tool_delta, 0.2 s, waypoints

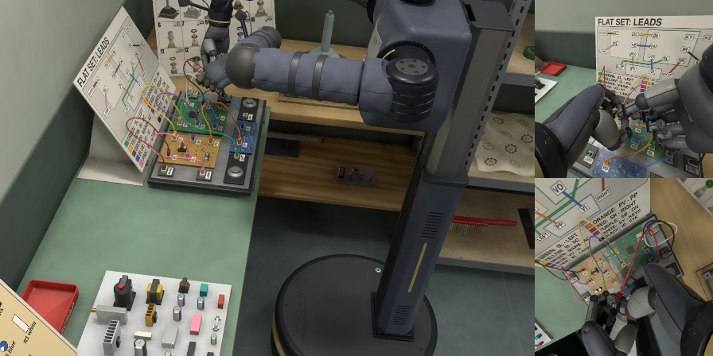R -90 912 1475, 12 60 -79, -28 79 55, 11, tips 15 28 125, 15 65 125, 7 43 73, -10 40 66, -21 39 60. L -90 930 1462, -24 87 44, 85 -3 53, 2, tips 18 -34 106, 19 -57 107, 7 -45 63, -11 -43 56, -22 -42 51. Base. Camera 1899, 5 65 76, 100 -7 0

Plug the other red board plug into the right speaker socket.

R501502502511500502492t500506500i501495501m500500500r500500500l500500500 L500500500500500500498t500495498i501506496m500500500r500500500l501501500 B500500500
